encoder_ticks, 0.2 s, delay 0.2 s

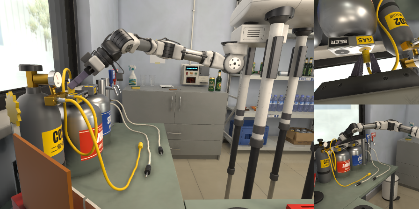R joints -4 100 -94 75 60 -60 62, 841 482 315, 65 36 -67, -48 88 0, 20. Torso joints 687. Base. Camera 464 1021 390, 16 -96 -22, -99 -17 3
2006,3185,974,2905,2730,1364,2749,20,687,0,0,2048

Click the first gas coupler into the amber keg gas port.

1995,3167,967,2884,2741,1364,2734,0,686,0,0,2048
